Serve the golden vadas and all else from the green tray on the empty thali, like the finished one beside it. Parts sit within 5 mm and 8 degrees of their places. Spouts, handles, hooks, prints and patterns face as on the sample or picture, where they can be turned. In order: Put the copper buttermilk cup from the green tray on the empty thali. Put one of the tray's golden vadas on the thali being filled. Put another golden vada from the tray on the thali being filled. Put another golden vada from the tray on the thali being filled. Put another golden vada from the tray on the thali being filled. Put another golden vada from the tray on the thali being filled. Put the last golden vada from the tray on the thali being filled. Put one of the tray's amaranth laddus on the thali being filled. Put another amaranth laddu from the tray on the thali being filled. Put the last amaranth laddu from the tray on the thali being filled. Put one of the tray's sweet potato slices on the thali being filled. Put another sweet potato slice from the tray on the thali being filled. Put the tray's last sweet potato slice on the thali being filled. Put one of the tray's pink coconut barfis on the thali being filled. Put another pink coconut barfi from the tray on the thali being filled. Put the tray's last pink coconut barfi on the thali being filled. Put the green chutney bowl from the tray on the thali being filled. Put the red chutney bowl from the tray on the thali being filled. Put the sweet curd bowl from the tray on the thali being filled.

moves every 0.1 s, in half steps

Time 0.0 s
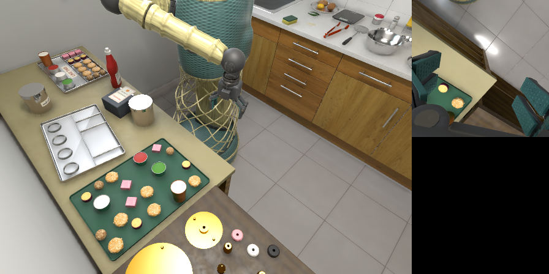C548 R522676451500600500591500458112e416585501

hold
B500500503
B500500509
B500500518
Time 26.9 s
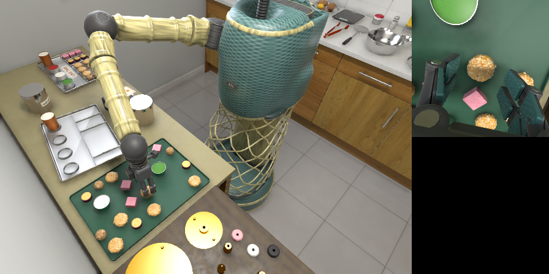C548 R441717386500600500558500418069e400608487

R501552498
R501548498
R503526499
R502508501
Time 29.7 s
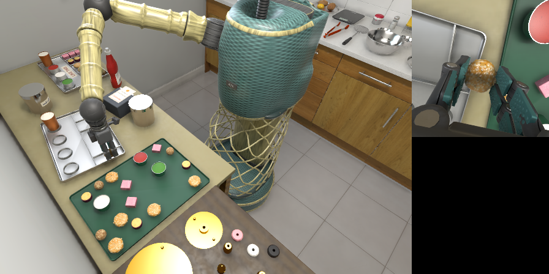C548 R395713427500600500558500418043e384609536

R423500570
R425500566
R425504566
R427508565
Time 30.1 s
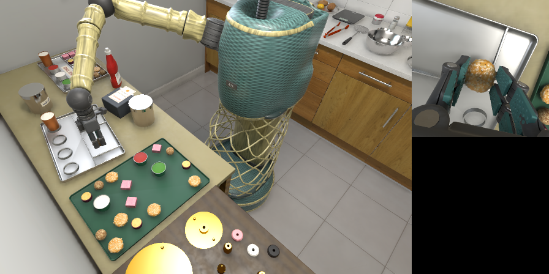C548 R378714442500600500558500418043e383611553

R433512563500500500500
R443516552
R459522536
R478524520
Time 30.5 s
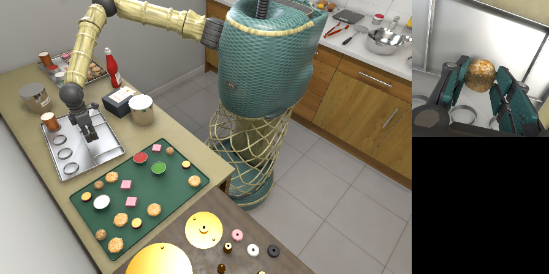C548 R367718452500600499558499418043e382615563

R493514508
R499502504
hold
hold
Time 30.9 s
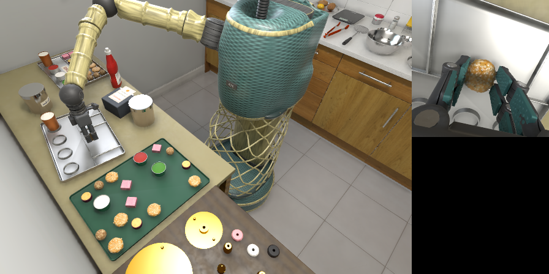C548 R366719453500600500558500418043e382616564

R501500496
hold
R503502499
R503516499
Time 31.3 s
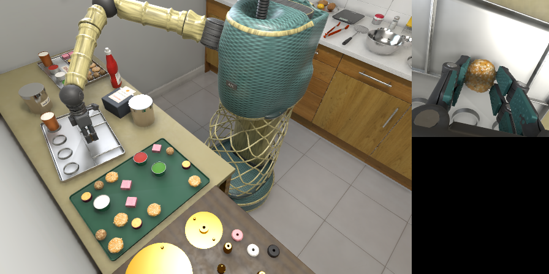C548 R366720453500600500558500418043e382616563

R503530497
R501528496
R501518498500500500512
R502508501
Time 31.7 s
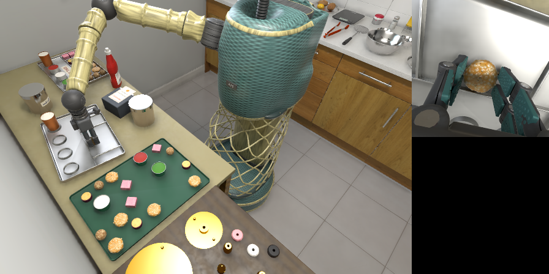C548 R366725452500600500558500418050e382618561

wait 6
R503498499
hold
hold
R502496501
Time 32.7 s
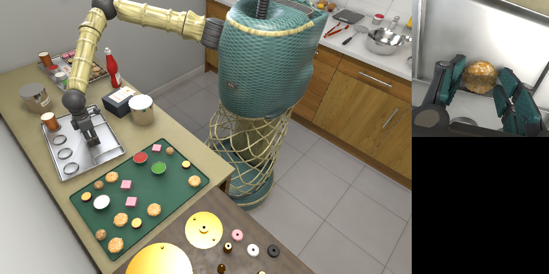C548 R366725452500600500558500418055e382618561

R502480501
R506462496
R523448477
R544444454500500500513
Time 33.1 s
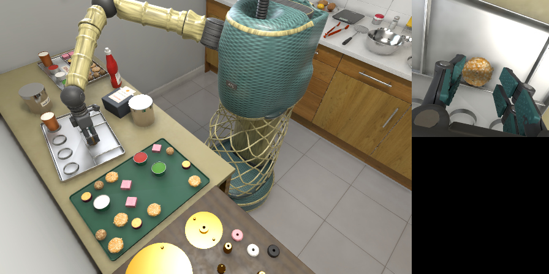C548 R368718451500600499558500418055e382615562

R562460435e501480451
R570478430
R570492430
R571496428
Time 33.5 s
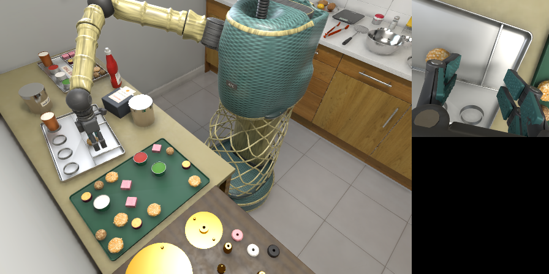C548 R381712438500600500558500418068e383610548

R573498427
R575498423
R574498425
R573500427
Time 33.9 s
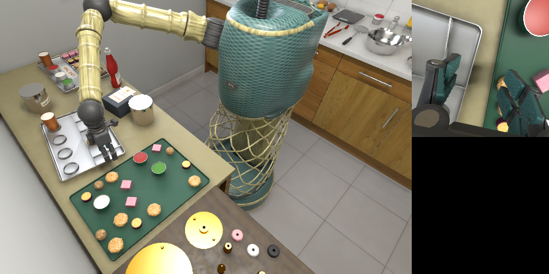C548 R399712420500600500558500418068e385608530

R573500429
R573498427
R572498426
R571500428
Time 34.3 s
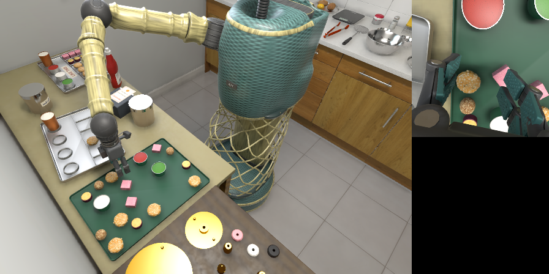C548 R415712404500600500558500418068e390607512

R573500429
R573500429
R571500428
R572500426
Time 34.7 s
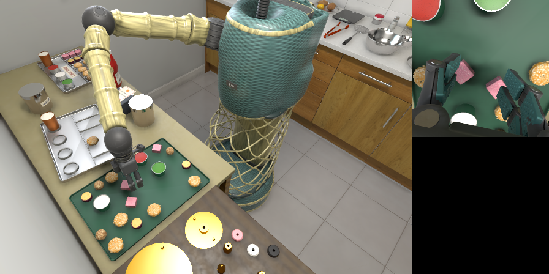C548 R431712388500600500558500418068e397607493

R572502426
R570506430
R566510435
R557516444
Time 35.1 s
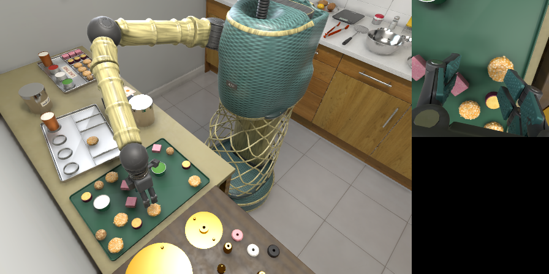C548 R444713374500600500558500418068e407610476

R540522461
R523522478
R508512490
R501502498
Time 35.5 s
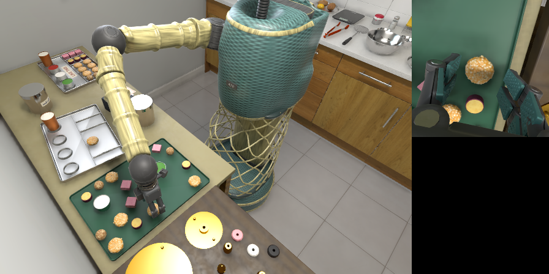C548 R452718366500600500558500418068e411613469

R500500500500500500500
hold
R500504500
R499522502
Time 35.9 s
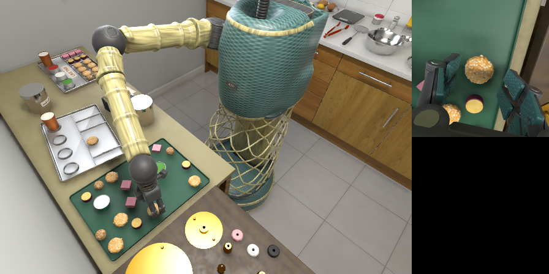C548 R452718366500600500558500418068e411613469

R497538501
R497538501
R498524499
hold
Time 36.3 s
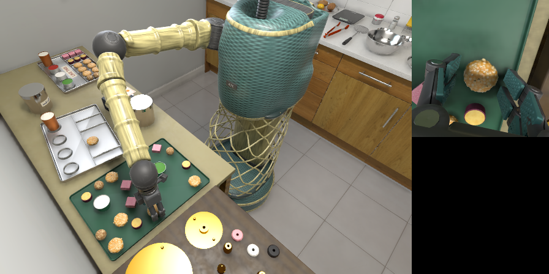C548 R451725366500600500558500418068e411617468

hold
R502500501500500500477
hold
hold
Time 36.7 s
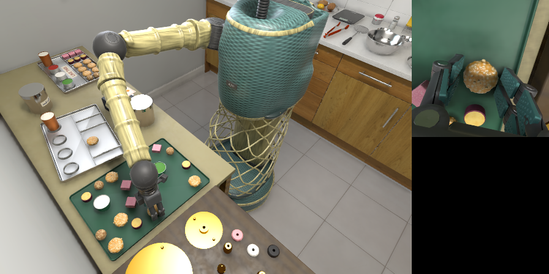C548 R451726366500600500558500418048e411618468

hold
hold
hold
hold
R503496499
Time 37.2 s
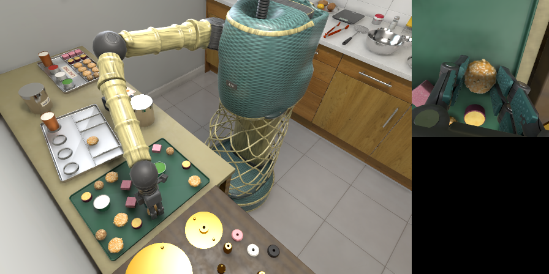C548 R451726366500600500558500418046e411618468

R502480501
R496462505
R473450526
R447448551498500499500
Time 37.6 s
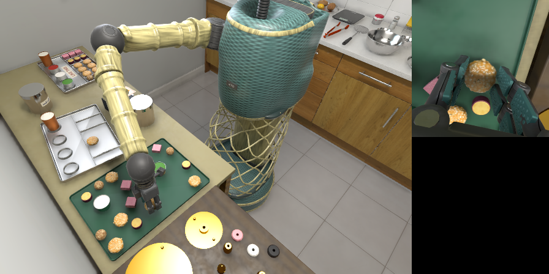C548 R448717370500600500558500418046e409613472

R428462570
R421480576498500499500
R421494576499500497500
R421498576499500497500
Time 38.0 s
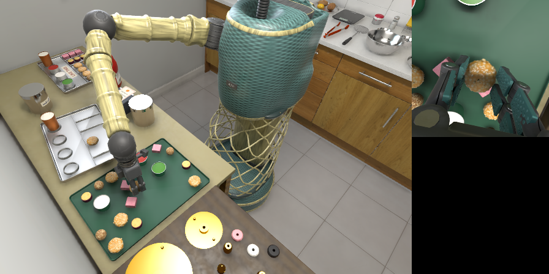C548 R433713384501600498558498418046e397609491

R421498578
R423498578498500499500
R421500578
R421500578499500497500
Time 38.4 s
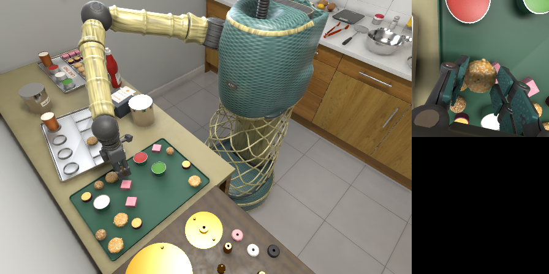C548 R413713403502600496558495419046e389609512

R421500578
R421500578
R424500575498500499500
R426500575
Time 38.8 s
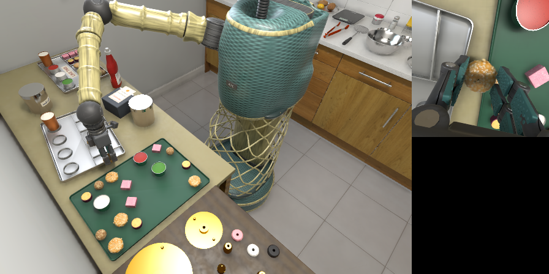C548 R396713420504600494558493419046e384611533

R423504576
R424508575498500499500
R433512567
R443516556498500499500
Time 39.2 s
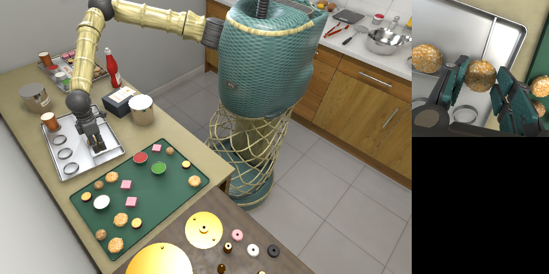C548 R380715436504600493558491419046e382615552

R462520535
R479522522
R492514510500500500500
hold
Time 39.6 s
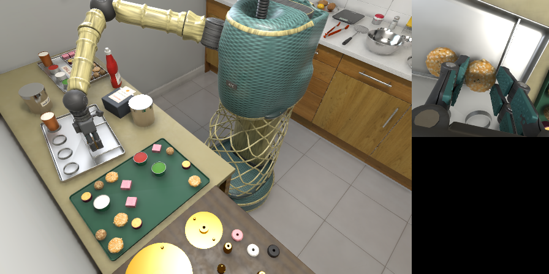C548 R375719441505600492558491419046e381618557

hold
hold
R503500497
hold
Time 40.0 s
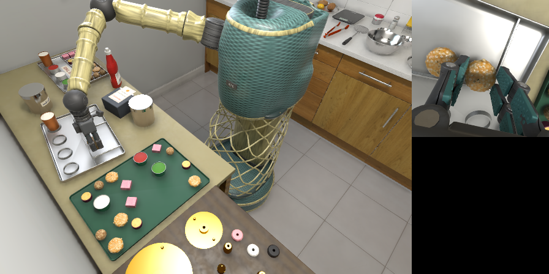C548 R376719440505600492558491419046e381618557

R501510498
R499524497
R501530498
R501522498500500500507
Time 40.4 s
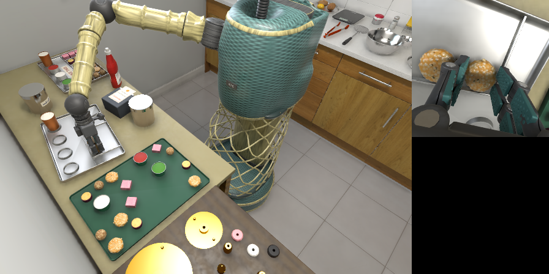C548 R375724440505600492558491419046e381619555

R501510498
hold
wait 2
R502500501
hold
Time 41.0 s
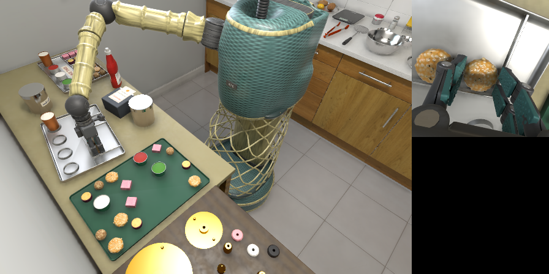C548 R375725440505600492558491419053e381620555

hold
R501496498
R501480498
R503460497
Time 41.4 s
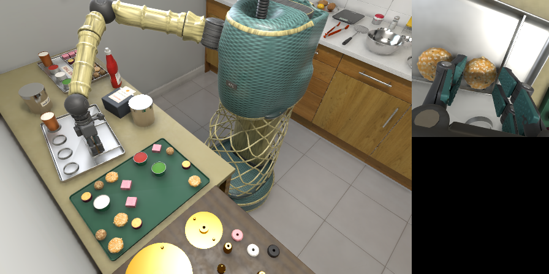C548 R375722440505600492558491419053e381619555

R515442478502502501500
R525434454502502501516
R539448429502502501500
R545468418504502501500
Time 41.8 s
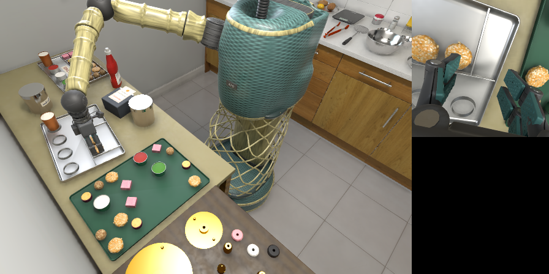C548 R382711428504600493556492418069e382613548

R549486413504502501500
R552494410502504501500
R550496410502504501500
R551498408
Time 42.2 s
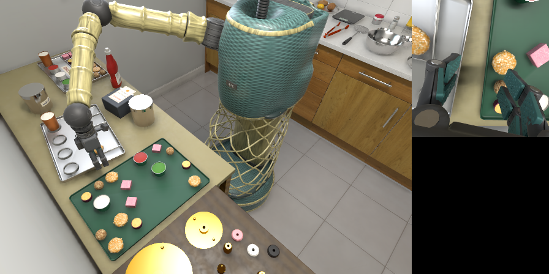C548 R392709409504600496554494416069e385610527

R552500408501502503500
R551500412501504503500
R549498411501504503500
R549498411
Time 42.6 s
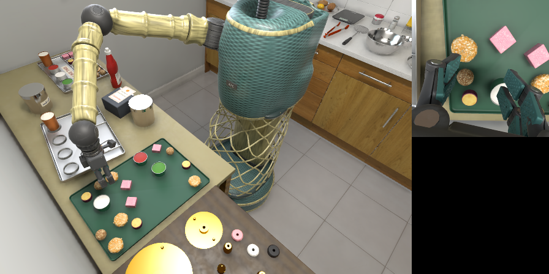C548 R404709389502600497552497415069e391610506

R550500410502502501500
R549502411501504503500
R549506411
R548508413501502503500
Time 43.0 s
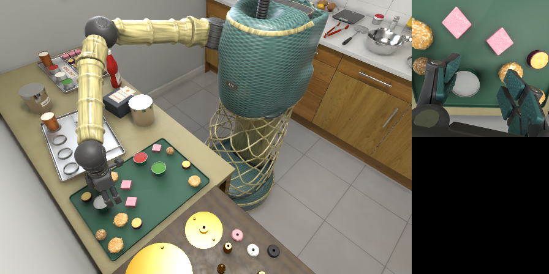C548 R414710369501600499551498414069e400613486

R546514419502504501500
R540520431
R525524454499502502500
R513524477
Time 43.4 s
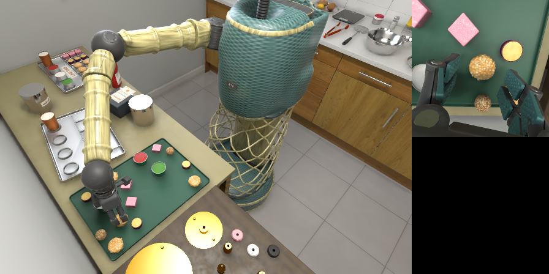C548 R422715356500600500549500413069e409618471

R505516491
hold
hold
hold
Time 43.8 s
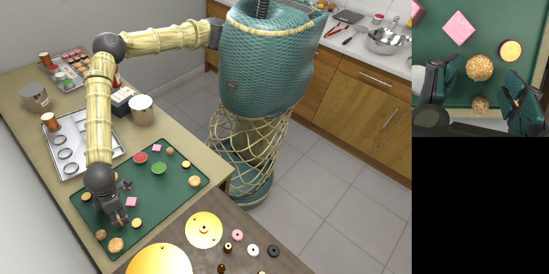C548 R422716355500600500549500413069e409619469

hold
hold
R497500501
hold
R497500501
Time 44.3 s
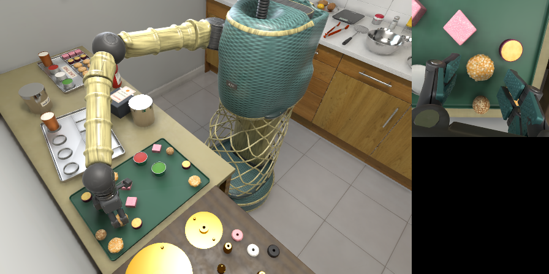C548 R422716356500600499549499413069e409619469

hold
hold
hold
R502528501502500501500
R503554499
